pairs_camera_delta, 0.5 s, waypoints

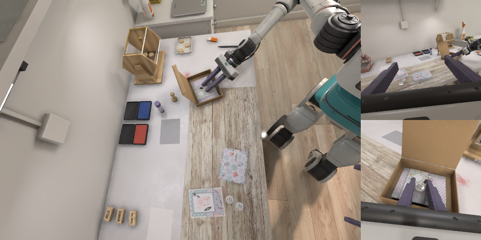R 134 -173 922, -63 57 53, -39 -82 42, 31. L 455 190 456, -87 -29 39, 40 -89 23, 128. Camera 826, -20 -37 -91

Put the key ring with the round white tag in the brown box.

R: position x=+0 y=+1 z=+0 rotation rx=+0.1 ry=+0.1 rz=-0.1 grip=+15 | L: position x=+0 y=+0 z=+0
